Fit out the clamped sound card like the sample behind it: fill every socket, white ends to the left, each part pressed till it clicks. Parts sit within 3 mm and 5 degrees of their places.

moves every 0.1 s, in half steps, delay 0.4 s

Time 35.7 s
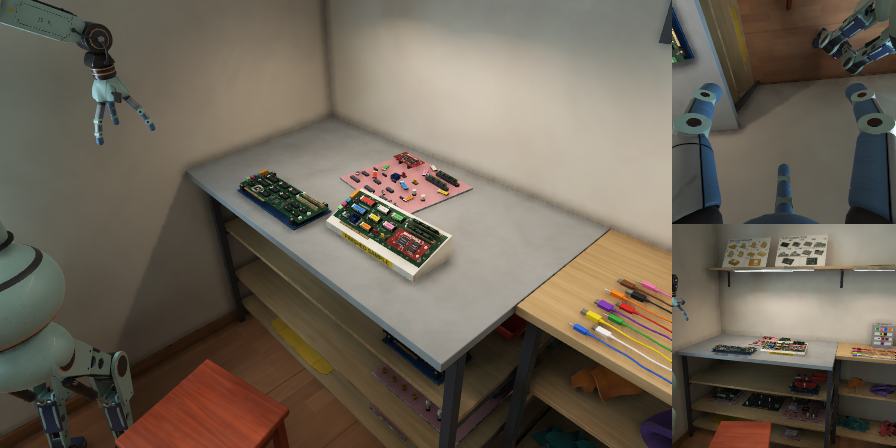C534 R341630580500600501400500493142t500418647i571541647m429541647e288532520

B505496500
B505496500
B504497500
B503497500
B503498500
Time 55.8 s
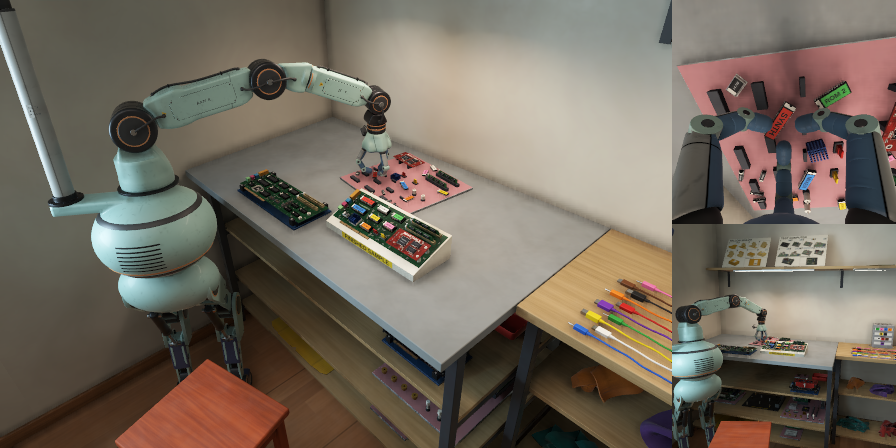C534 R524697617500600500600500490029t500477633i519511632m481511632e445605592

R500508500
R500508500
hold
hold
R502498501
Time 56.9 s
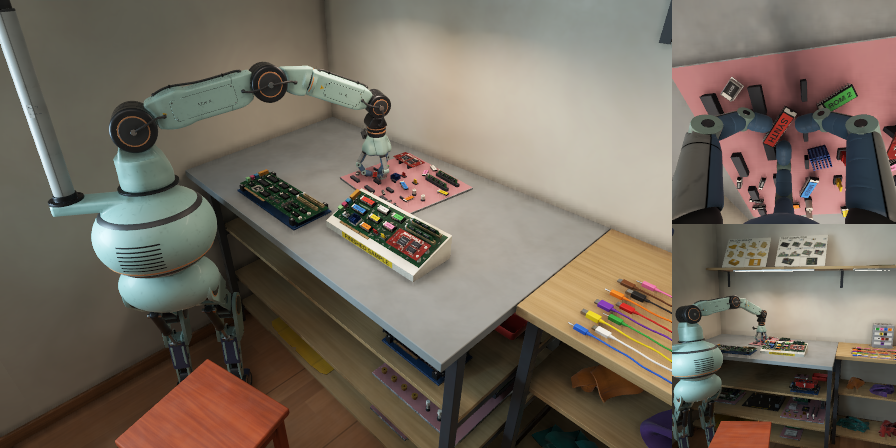C534 R524698617500600500599500490029t500477633i519511632m481511632e446607592

Rt500505500
Rt500505500i496498500m504498500
Rt500504500i496498500m504498500
Rt500499500i496497500m500499500
Rt500501498i499498498m502498498
hold
Rt500503498i499499499m502498499
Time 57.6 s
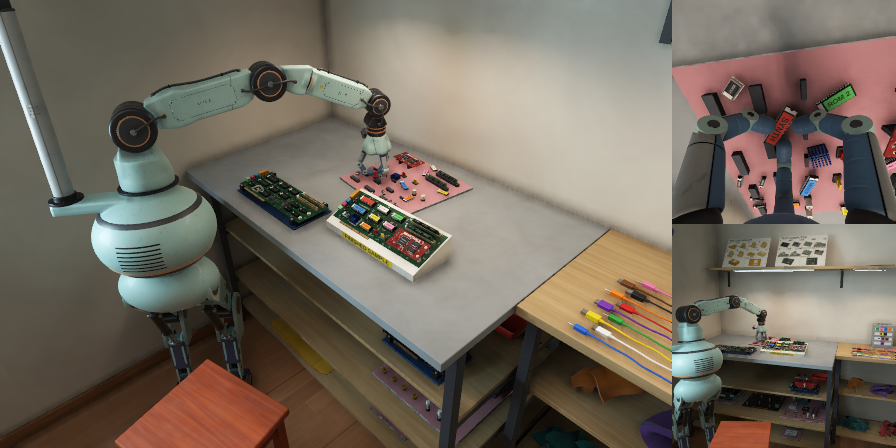C534 R524698617500600500599500490021t500482633i516509633m484509633e446606592

Rt500503499i499498500
hold
hold
R500484500
R500466500
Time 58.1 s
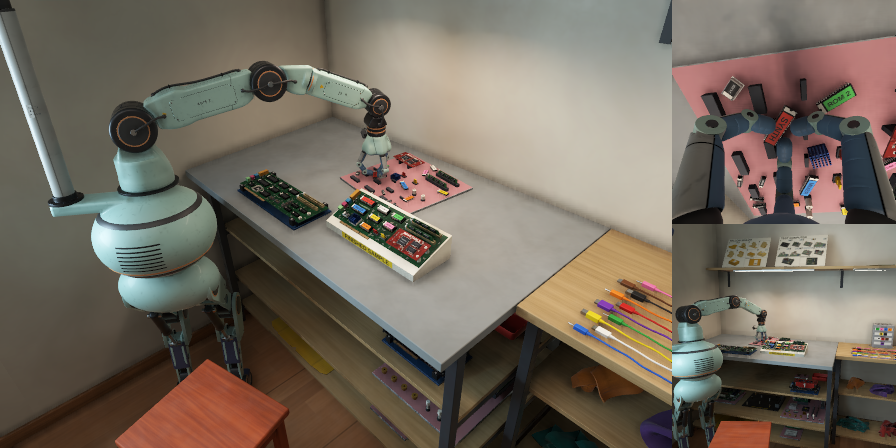C534 R524698617500600500599500490018t500481632i514509632m486509632e446606592

R499446502
R494434501500498500500
R478432499500494500500
R455440496500488500500
R425460497500480500500
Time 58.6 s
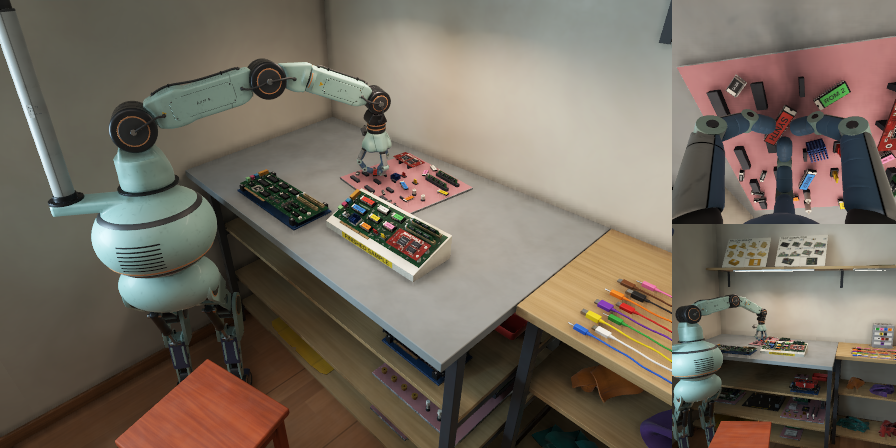C534 R524695617500600500599500490018t500481633i513509633m486509632e445604592

R396480495499474502500
R380492493499470502500
R373498493499468502500
R370500493499468502500
R368502493499468502500
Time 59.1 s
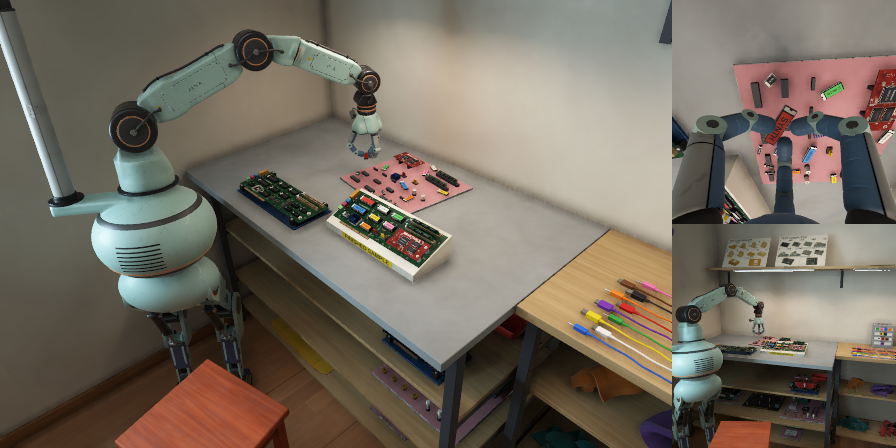C534 R514679616501600501600499499018t500481633i513509633m487509632e437582592

R368502493500466503500
R370500493499466504500
R370500493498468503500
R373502493499468502500
R393504493500472503500
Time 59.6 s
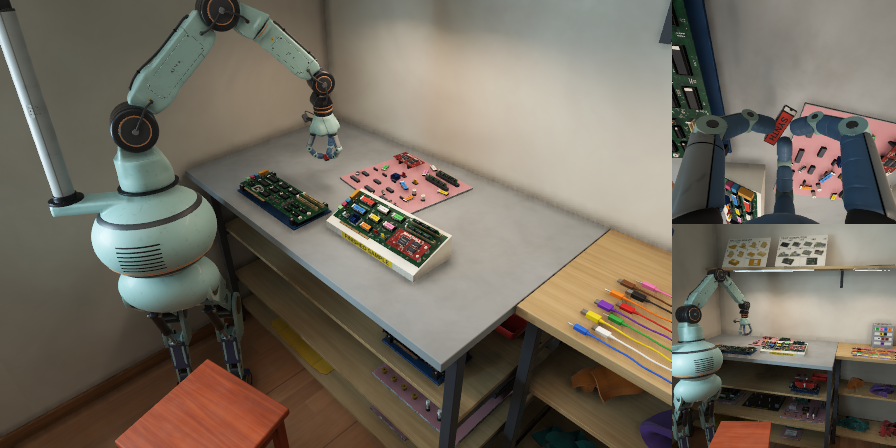C534 R480678615501600500596499529018t500481633i513509633m487509632e418557594

R415504494500478503500
R450504497499488502500
R473504500499494502500
R490504500
hold
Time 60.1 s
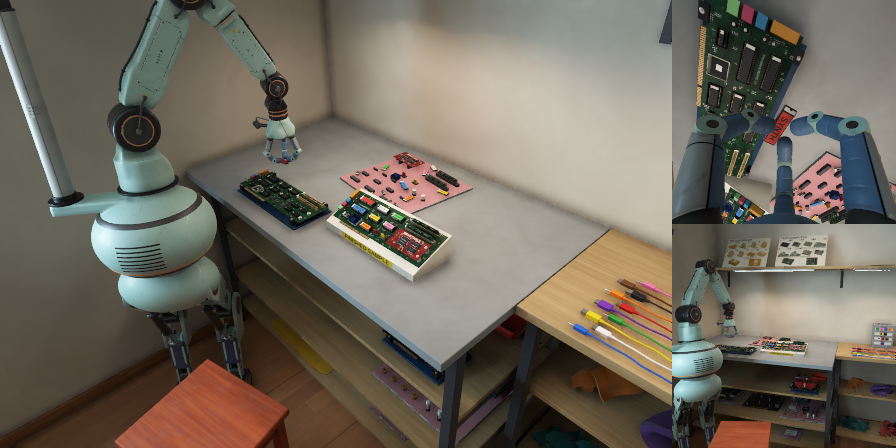C534 R446678613501600500583499556018t500481633i513509633m487509632e400544594

hold
hold
R498512503502498501500
R497524508502496501500
R494534511500496500500
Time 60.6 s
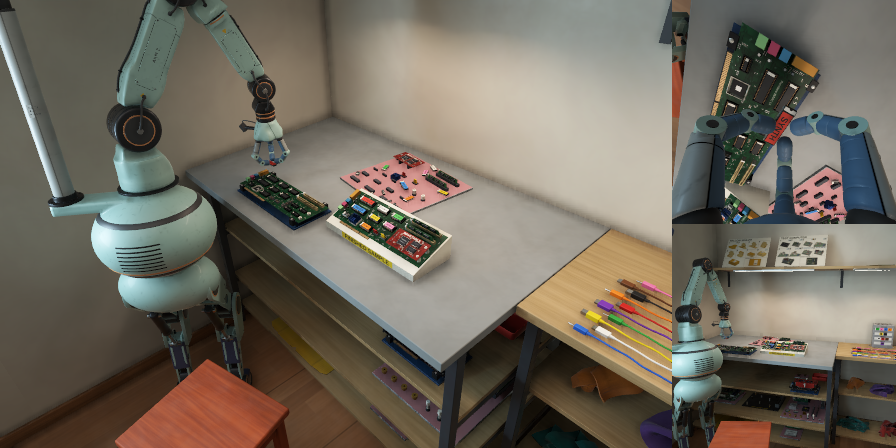C534 R439679613500600500579500561018t500481633i513509633m487509632e396543594

R494540511500496500500
R494540508500496500500
R498534506
R500524503500498500500
R500516500
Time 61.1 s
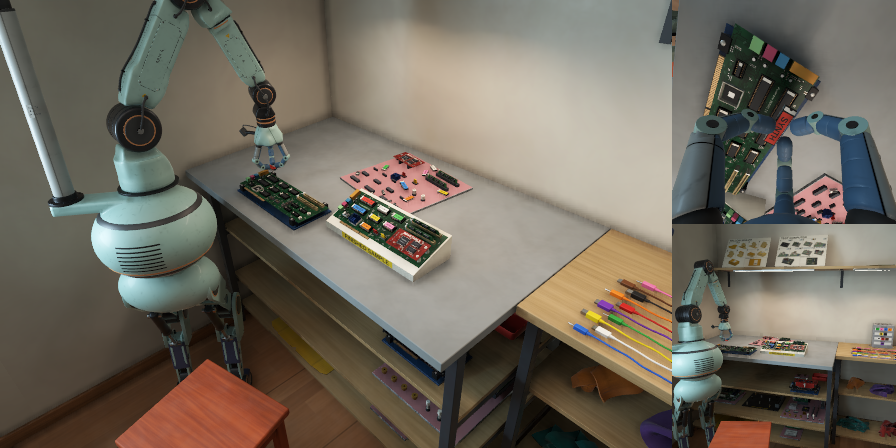C534 R438685614500600500578500563018t500481633i513509633m487509632e399545597

R500510500
R499508502
R500508500
R500506500
R500504500
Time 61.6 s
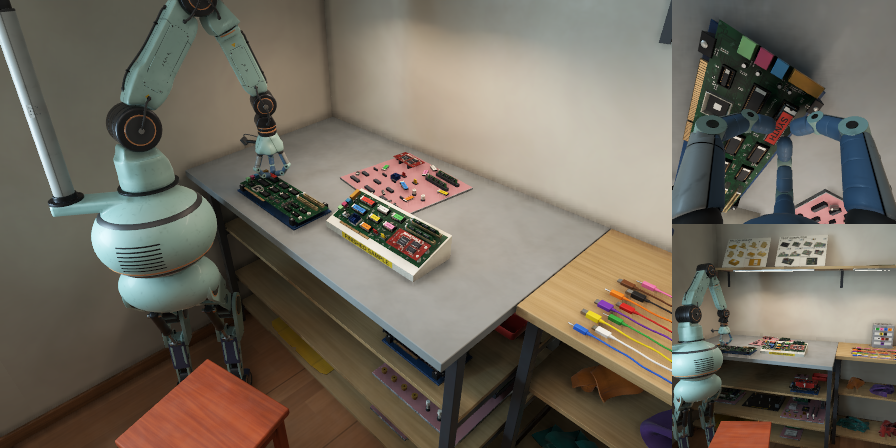C534 R437692615499600500577500564018t500481633i513509633m487509632e404550601

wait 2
R500506500t500506497i495496496m505496496
R500510500t500510495i489492492m511492492
R500512500t500514492i485489487m515489487
R502514501m512488489
R502518501i492487491m508487491
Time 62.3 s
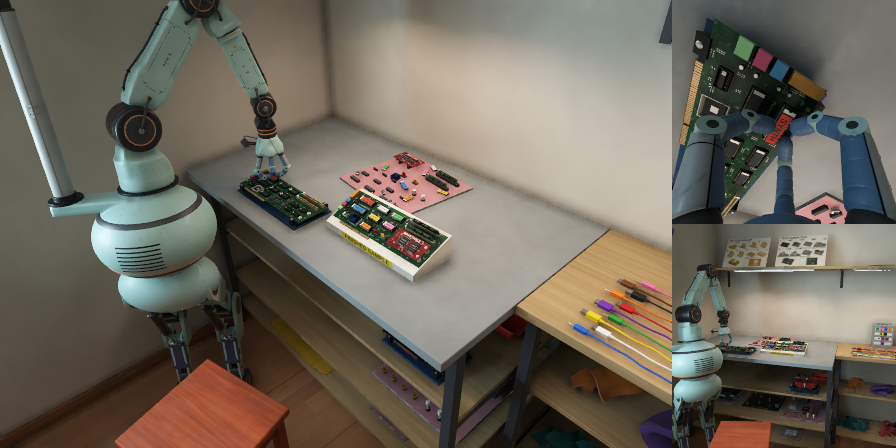C534 R437694615500600500576500564017t500481633i513509632m487509632e405551602

R502518501i491488491m509488491
R502518501
hold
hold
R502512501t500507498i495494496m505494496
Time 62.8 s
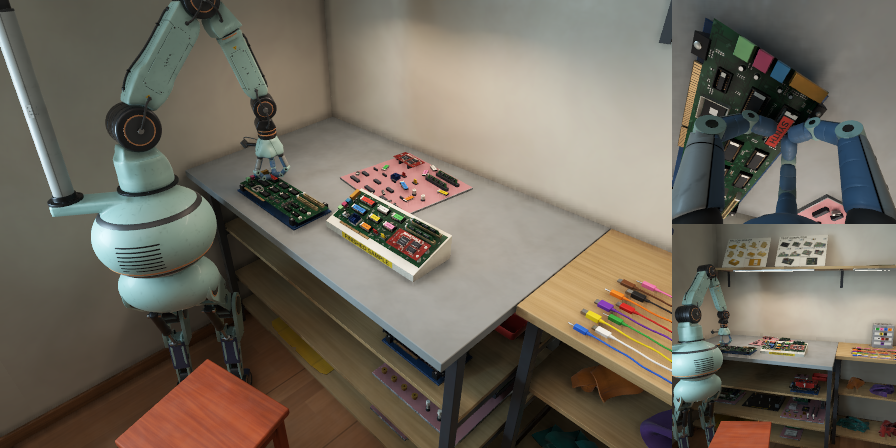C534 R437695615500600500577500564012t500482630i506510629m494510629e406552603

R502508501t500501500i499500500m501500500
R503506500t500498500i502501500m498501500
R503500500t500497500
R502484501i502501500m498501500
R502470501i503501500m497501500
R500456500t500501501i506501502m494501502
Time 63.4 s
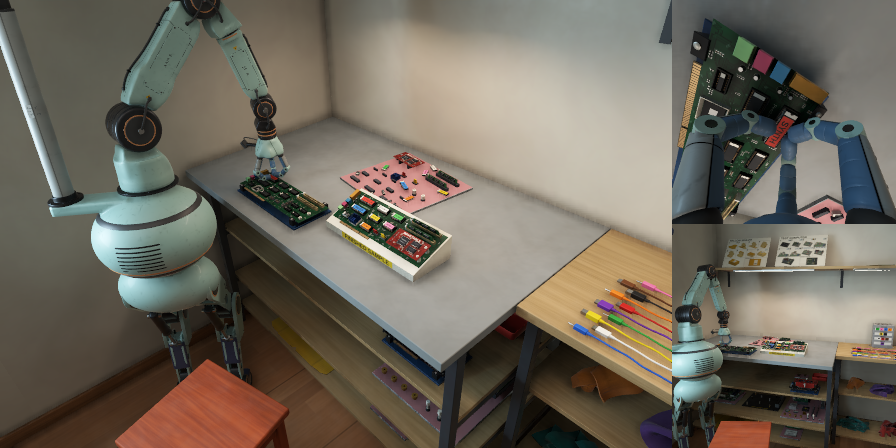C534 R437695615499600500577501564012t500482630i506510629m494510629e405552603

R506448499t500501502i507500502m493500503
R522458497500502500500t500500502i506499502m494499503
R545474494i504499502m496499502
R579488491500504500500
R606498489500506500500i502500501
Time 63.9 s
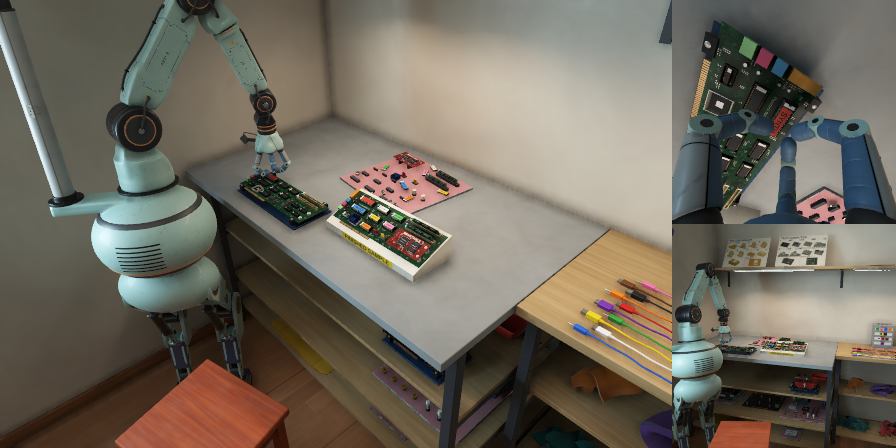C534 R437689615500600500577500564018t500480630i511512630m489512629e402548600

R625502483500506500500i501500500m499500500
R630502483498506499500
R635500483498506499500
R632502484501506498500
R632502484501506498500
